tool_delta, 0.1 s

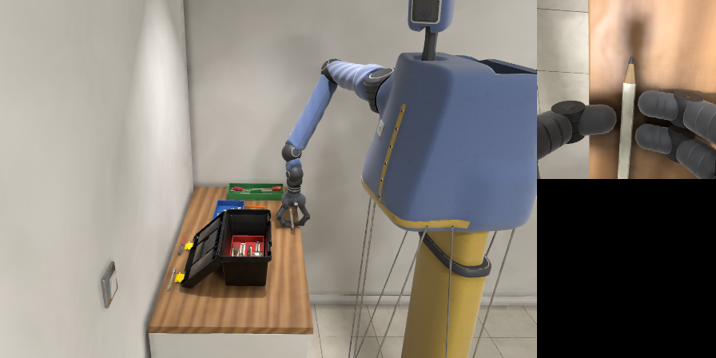R 127 1059 1933, 0 100 0, -100 0 -1, 16, tips 0 -20 158, 15 19 160, -15 19 160. Base. Camera 1061, 1 39 92, 100 -1 0

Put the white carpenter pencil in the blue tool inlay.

R500500502500500500501t500500501i500500500m500500501 B500500500
